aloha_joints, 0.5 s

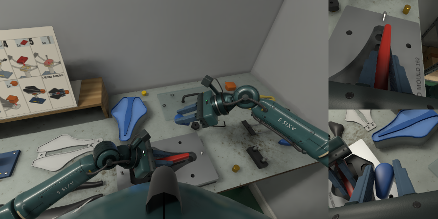R joints 39 43 -49 106 -90 55 -40, 456 -55 1014, 15 81 -57, 98 -19 -1, 31. L joints 13 34 -49 115 -122 45 -31, 352 -12 910, 21 -80 -56, -97 -25 0, 20. Torso joints 493. Base. Head 0 47. Camera 109 0 1420, 68 0 -73, 0 -100 0
[0.226, 0.595, -0.849, 2.008, -2.130, 0.791, -0.549, 0.18, 0.678, 0.745, -0.847, 1.848, -1.576, 0.956, -0.706, 0.28, 0.493, 0.000, 0.000, 0.000, -0.001, 0.819]

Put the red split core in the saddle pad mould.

[0.225, 0.596, -0.855, 1.978, -2.117, 0.775, -0.580, 0.00, 0.678, 0.745, -0.847, 1.849, -1.576, 0.956, -0.705, 0.00, 0.493, 0.000, 0.000, 0.000, -0.001, 0.819]
